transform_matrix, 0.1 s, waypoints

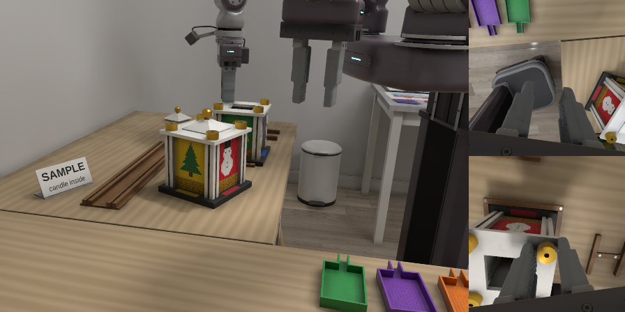R 396 -99 134, 0 0 -100, 3 -100 0, 28. L 303 346 218, 0 0 -100, 87 -50 0, 32. Base. Camera 452 899 314, -7 -95 -32, -100 7 3
right matrix: 0.999 0.032 0.000 0.396 0.032 -0.999 -0.003 -0.099 0.000 0.003 -1.000 0.134; gripper: 0.028
left matrix: 0.500 0.866 0.004 0.303 0.866 -0.500 -0.002 0.346 0.001 0.004 -1.000 0.218; gripper: 0.032
base: 0.000 0.000 0.000

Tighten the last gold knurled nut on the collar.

right matrix: 0.997 -0.079 0.002 0.396 -0.079 -0.997 0.000 -0.098 0.002 0.000 -1.000 0.134
left matrix: 0.504 0.864 0.010 0.303 0.864 -0.504 0.004 0.346 0.008 0.007 -1.000 0.217
